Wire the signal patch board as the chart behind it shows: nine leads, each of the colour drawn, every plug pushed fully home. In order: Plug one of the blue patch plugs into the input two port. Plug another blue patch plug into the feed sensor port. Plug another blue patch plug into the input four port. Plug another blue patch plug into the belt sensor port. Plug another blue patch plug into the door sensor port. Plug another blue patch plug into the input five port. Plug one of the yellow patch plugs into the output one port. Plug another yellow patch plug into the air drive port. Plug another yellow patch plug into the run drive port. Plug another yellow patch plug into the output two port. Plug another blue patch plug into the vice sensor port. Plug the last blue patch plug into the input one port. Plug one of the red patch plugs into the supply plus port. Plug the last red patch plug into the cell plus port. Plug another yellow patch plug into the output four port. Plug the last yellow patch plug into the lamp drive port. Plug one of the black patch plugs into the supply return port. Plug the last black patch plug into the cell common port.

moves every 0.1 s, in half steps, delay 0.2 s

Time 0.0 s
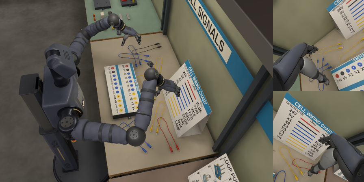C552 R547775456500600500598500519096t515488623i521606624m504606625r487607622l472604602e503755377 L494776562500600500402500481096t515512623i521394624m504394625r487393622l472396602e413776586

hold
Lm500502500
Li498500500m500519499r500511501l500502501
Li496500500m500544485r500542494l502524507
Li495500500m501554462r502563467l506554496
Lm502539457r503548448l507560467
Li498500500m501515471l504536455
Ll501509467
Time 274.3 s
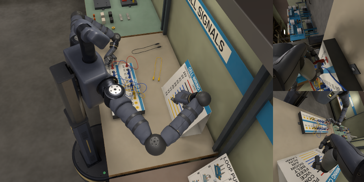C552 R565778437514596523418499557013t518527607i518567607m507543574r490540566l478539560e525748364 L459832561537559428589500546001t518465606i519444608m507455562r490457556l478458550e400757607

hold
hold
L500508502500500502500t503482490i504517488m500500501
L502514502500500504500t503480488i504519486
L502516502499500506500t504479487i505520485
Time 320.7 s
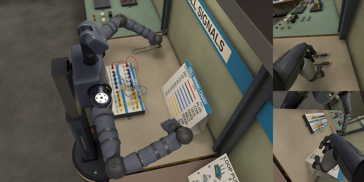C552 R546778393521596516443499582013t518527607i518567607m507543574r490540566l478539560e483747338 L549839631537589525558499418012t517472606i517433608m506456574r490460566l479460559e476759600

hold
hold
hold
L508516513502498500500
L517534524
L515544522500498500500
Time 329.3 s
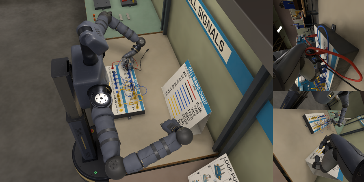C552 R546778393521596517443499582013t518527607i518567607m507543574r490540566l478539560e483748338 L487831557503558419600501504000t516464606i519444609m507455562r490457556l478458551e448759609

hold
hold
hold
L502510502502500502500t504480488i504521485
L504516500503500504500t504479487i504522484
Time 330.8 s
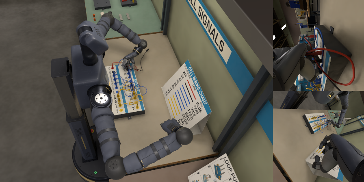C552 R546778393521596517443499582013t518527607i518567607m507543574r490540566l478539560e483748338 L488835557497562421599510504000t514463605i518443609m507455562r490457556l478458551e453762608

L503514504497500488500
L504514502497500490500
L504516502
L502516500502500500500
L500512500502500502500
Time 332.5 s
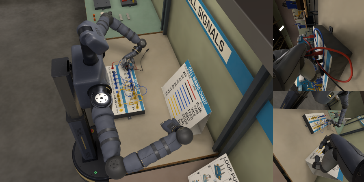C552 R546778393521596516443499582013t518527607i518567607m507543574r490540566l478539560e483748338 L488832559500560420600504504012t517472607i517433607m507457570r490460565l479461558e449759609

L507450539534516498500
L514480546545520497500
L522502553549522496500
L527510560549522494500
L534514565550522490500
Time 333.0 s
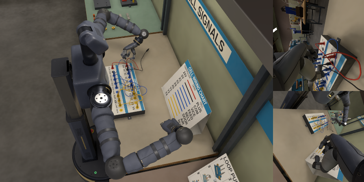C552 R546778393521596517443499582013t518527607i518567607m507543574r490540566l478539560e483748338 L490821570493580441600502492013t517473607i517433607m507457574r490460566l479461559e448753609

L540514569550520488500
L546510572550520486500
L551510575550520486500
L559508576548520484500e535490492
L563508574549522482500
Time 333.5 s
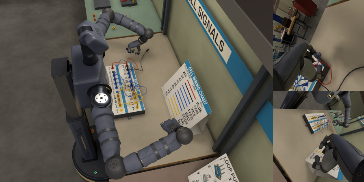C552 R546778393521596516443499582013t518527607i518567607m507543574r490540566l478539560e483748338 L500824591495599484596500473013t517473607i517433607m507457574r490460566l479461559e457752608

L568512573549522480500
L568520569547520480500
L565536560541520481500
L557550547534518482500
L537558529524512489500
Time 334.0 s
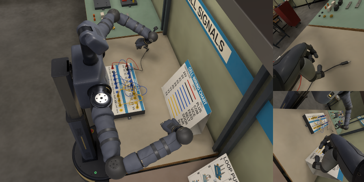C552 R546778393521596516443499582013t518527607i518567607m507543574r490540566l478539560e483748338 L519828612514595527589500455013t517473607i517433607m507457574r490460566l479461559e467753605

L516556514511506493500
L505536505504502497500
hold
L498502498
hold
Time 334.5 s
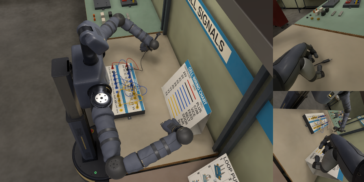C552 R546778393521596516443499582013t518527607i518567607m507543574r490540566l478539560e483748338 L527839618523589539586500449013t517473607i517433607m507457574r490460566l479461559e472758602

hold
hold
L500512514
L501522526
L501532528
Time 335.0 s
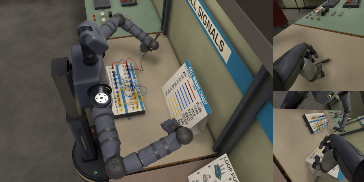C552 R546778393521596517443499582013t518527607i518567607m507543574r490540566l478539560e483748338 L526840619523589539586500449013t517473607i517433607m507457574r490460566l479461559e472758602

L501536524
L500538516
L501532508
L500526502
L500520500
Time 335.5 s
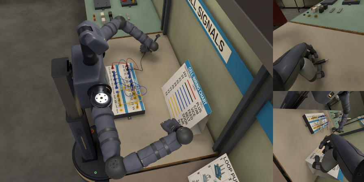C552 R546778393521596516443499582013t518527607i518567607m507543574r490540566l478539560e483748338 L527850625523589539586500449013t517473607i517433607m507457574r490460566l479461559e474763600

hold
hold
hold
Lt500497501i500503501
Lt499496501i500504501
Li500505500
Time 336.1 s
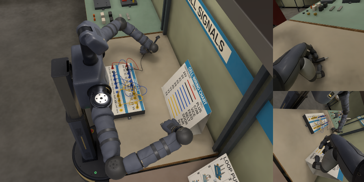C552 R546778393521596517443499582013t518527607i518567607m507543574r490540566l478539560e483748338 L527851624523589539586500449012t518473606i518434607m507457574r490460566l479461559e475764600

Lt499497500i500505500
Li501505500
L498506502t500497500i501505500
Li501505500
Lt499497500i500505500
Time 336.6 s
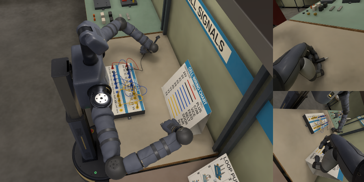C552 R546778393521596517443499582013t518527607i518567607m507543574r490540566l478539560e483748338 L527852624523589539586500449004t518468606i519441608m507457574r490460566l479461559e475764600

Lt499499499i500502499
Lt500492496i501507496m500500498r500499498l500499499
Lt501485491i503513491m500500497r500500497l501500497
Lt501483491i503515490m500500497r500500497l501499497
Lm500500497r500500497
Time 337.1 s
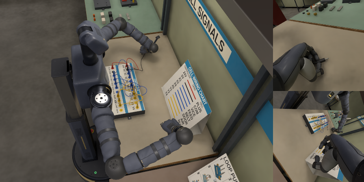C552 R546778393521596517443499582013t518527607i518567607m507543574r490540566l478539560e483748338 L527852625523589539586500449000t518466605i519444607m507457572r490460565l479461558e475764600

Lt502482491i504517490m500500497r500500497l500500498
Lm500500497r500500497l500500498
Lm500500497r500500497l500500498
hold
L500502500m500500497r500499497l500499498
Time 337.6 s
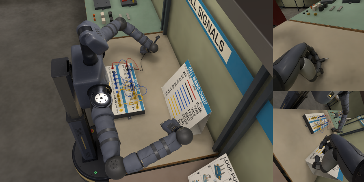C552 R546778393521596517443499582013t518527607i518567607m507543574r490540566l478539560e483748338 L527852625523589539586500449000t518465606i519445607m507457567r490460560l479460554e475764600

L500478500
L498448500t501484491i503515490m500499498l500499498
L491420495496498500500t501488493i503513492m500499498r499499498e471454521
L480412481490496501500t501491495i502509494l500499499
L453438458477490505500t501490494i502511493m500499499r500499499
L425474434463484508500t501488493i503512492r500498499
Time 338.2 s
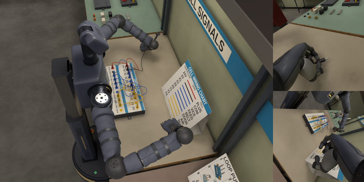C552 R546778393521596516443499582013t518527607i518567607m507543574r490540566l478539560e483748338 L525839624523590537586499450000t518465606i519445608m507456563r490459556l478459551e468756604

L413498425455480507500t501486492i501513491
L409506420455478507500t502485491i502515490
L409502418455478507500i503514490
L411496419455476505500
L415488419457474505500
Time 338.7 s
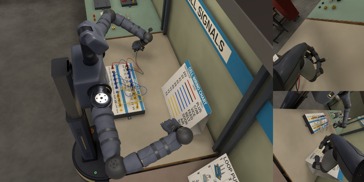C552 R546778393521596516443499582013t518527607i518567607m507543574r490540566l478539560e483748338 L504834604514599507594489466000t518465606i519445608m507455563r490457555l478458551e450753609

L417480421457474505500
L419470423457474505500
L423458424457472505500
L429444423457472505500
L431436421457472505500
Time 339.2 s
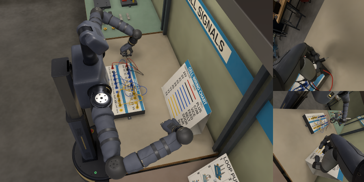C552 R546778393521596517443499582013t518527607i518567607m507543574r490540566l478539560e483748338 L481828581513595472599485495000t518465606i519445608m507455563r490457555l478458551e427751610

L438444414459476509500
Re498500500 L445462407460482511500e449500486
L460508416467490510500
L474552434475496509500
L485566462485500508500
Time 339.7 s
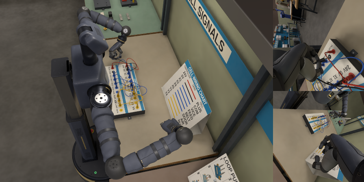C552 R546778393521596517443499582013t518527607i518567607m507543574r490540566l478539560e483748338 L465815557517580443598494520000t518465606i519445608m507455563r490457555l478458551e411749606

L494554487
L498534498
L498518498
L498510500t501487493i503513491
L500506500t501491496i502509494
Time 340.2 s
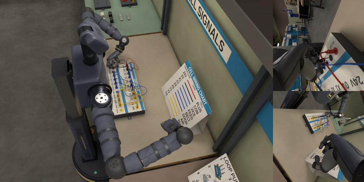C552 R546778393521596516443499582013t518527607i518567607m507543574r490540566l478539560e483748338 L462828550513575436598500521000t518465606i519445608m507455563r490457555l478458551e419750608

Lt500494497i501507496
hold
hold
L500500496
L501502494
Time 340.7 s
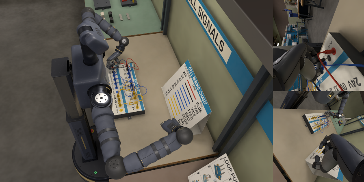C552 R546778393521596516443499582013t518527607i518567607m507543574r490540566l478539560e483748338 L462829550514575436598500521001t518465606i519445608m507455563r490457555l478458551e419750608

L499506492
L497508490
L497506490
L497506492
L497506492
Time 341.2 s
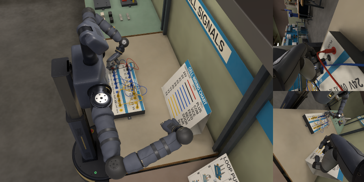C552 R546778393521596516443499582013t518527607i518567607m507543574r490540566l478539560e483748338 L462831548513575436598500521001t518465606i519445608m507455563r490457555l478458551e421751609

L497504494
L500504498
L503504504498500500500
L503502508486500496500
L499498510476500495500
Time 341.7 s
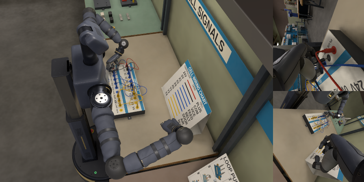C552 R546778393521596517443499582013t518527607i518567607m507543574r490540566l478539560e483748338 L461832547514575436598500521001t518465606i519445608m507455563r490457555l478458551e422751609

L497498510472500495500
L497498510473500493500t502493497i502508495
L497500512482500496500
L496500514t501492497i502508496
L498502516t500491496i501510495
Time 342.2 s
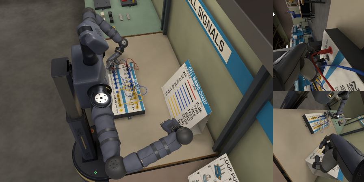C552 R546778393521596517443499582013t518527607i518567607m507543574r490540566l478539560e483748338 L461831548517559421598500521001t518465606i519445608m507455563r490457555l478458551e421751609

L498504516t501489495i501511494
Lt502487493i502513492
L502504502t502485492i503514491
L502506500t503484491i503516489
Lt503483491i503517489
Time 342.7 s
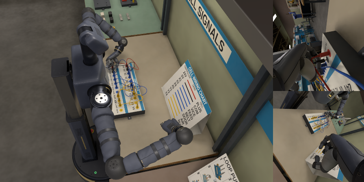C552 R546778393521596517443499582013t518527607i518567607m507543574r490540566l478539560e483748338 L460831551517558421598500521001t517465606i519444609m507455563r490457555l478458551e420751608

hold
hold
L502508500502500502500t504479487i505521485
L502514500501500504500t504478486i505522484
L504516502501500504500i505522483
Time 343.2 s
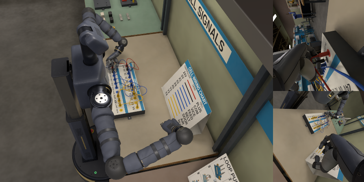C552 R546778393521596517443499582013t518527607i518567607m507543574r490540566l478539560e483748338 L461831551517559421598500521000t516465606i518444609m507455563r490457555l478458551e421751609

L504518502503500506500
L504520502503500506500
L503520504503500506500
L501518504503500506500
L501518506503500506500
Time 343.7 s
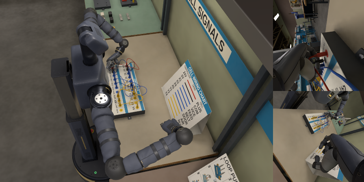C552 R546778393521596517443499582013t518527607i518567607m507543574r490540566l478539560e483748338 L461833551513560421598505520000t513464605i518444609m507455563r490457555l478458551e425752609

L503516506501498506500
L505516505
L503514506500500498500
L501510508499500492500
L501510504499500488500
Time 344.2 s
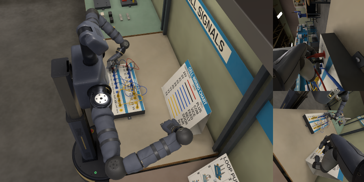C552 R546778393521596517443499582013t518527607i518567607m507543574r490540566l478539560e483748338 L461835551511561422597510521000t513464605i519444609m507455563r490457555l478458551e427753609

L504510502499500488500
L504512502
L502512502502500500500
L502508500
L500506500
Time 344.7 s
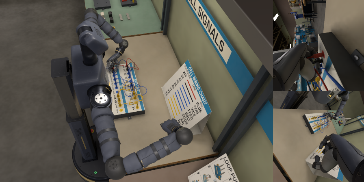C552 R546778393521596517443499582013t518527607i518567607m507543574r490540566l478539560e483748338 L461835551515559421598503521000t513464605i518444609m507455563r490457555l478458551e425752609

hold
L500506500
hold
hold
L500502500500500500500t506481489i504519485m500500501r500500501l500500501
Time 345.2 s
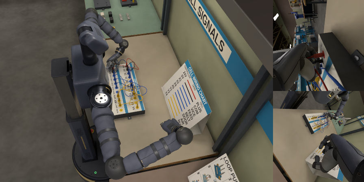C552 R546778393521596517443499582013t518527607i518567607m507543574r490540566l478539560e483748338 L461835551514560421598504520000t513464605i519444609m507455563r490457555l478458551e425752609

L500500500t505495497i502505494m500501505r500502504
L500500500t503510501i499488498m500501506r500503508l500501504
L500496502t502514501i498482499m499502508r500501505l501502505
L499476506t501517501i497481500m499501507r500500502
L501452512t500509501i498491500r500500502l500500502
L504428521t500503500i499498500l500500502
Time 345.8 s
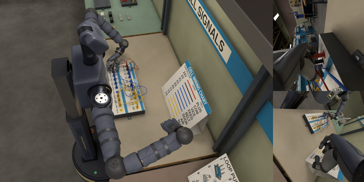C552 R546778393521596516443499582013t518527607i518567607m507543574r490540566l478539560e483748338 L461833552514560421598504520020t516478606i517427607m506457572r490459562l478460556e423752609

L509408525500498500500r500500502e447488485
L520398533503490504500i500501500r500500502e447494485
L532394538507480509500l500500501e457498489
L545400542512468514500e475498491
L557410543516462516500e492502497
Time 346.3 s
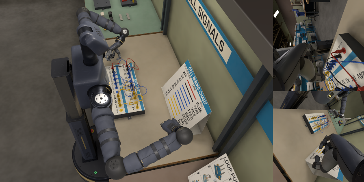C552 R546777393521596517443499582013t518527607i518567607m507543574r490540566l478539560e483748338 L465808560518563425596506528025t516481606i516425607m506457574r490459565l478460558e409749605

L563422542516458518500l501501501
L570436539518454520500
L570448537518454520500
L571454533518454518500
L569460531518454518500
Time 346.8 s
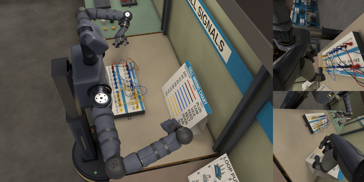C552 R546778393521596516443499582013t518527607i518567607m507543574r490540566l478539560e483748338 L483789572531579447576513564024t516481606i516425607m506457574r490459566l479461560e412749606

L567464530520454519500
L563468528520454517500
L559472525518454516500
L552478521516458516500
L540482517516464514500
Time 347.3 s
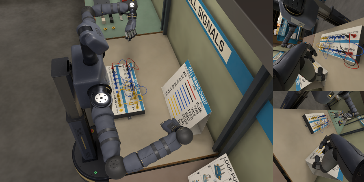C552 R546778393521596516443499582013t518527607i518567607m507543574r490540566l478539560e483748338 L501780581533591477539509592024t516481606i516425607m506457574r490459566l479461560e421748609

L527488509515470512500
L514494504511476509500
L506496501
L500498502502496500500
L500500502
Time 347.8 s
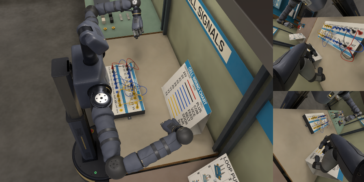C552 R546778393521596517443499582013t518527607i518567607m507543574r490540566l478539560e483748338 L507777584527596494515502599024t516481606i516425607m506457574r490459566l479461560e426747609

hold
hold
hold
hold
hold
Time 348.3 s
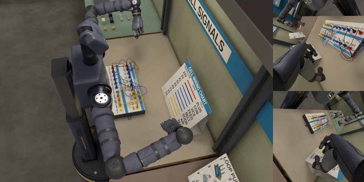C552 R546778393521596516443499582013t518527607i518567607m507543574r490540566l478539560e483748338 L507777584527596495514501599024t516481606i516425607m506457574r490459566l479461560e426747609

hold
hold
hold
hold
hold
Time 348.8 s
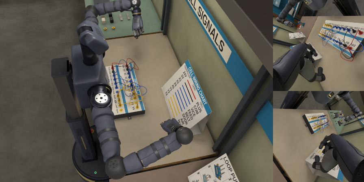C552 R546778393521596516443499582013t518527607i518567607m507543574r490540566l478539560e483748338 L507777584527596495514501599024t516481606i516425607m506457574r490459566l479461560e426747609

done
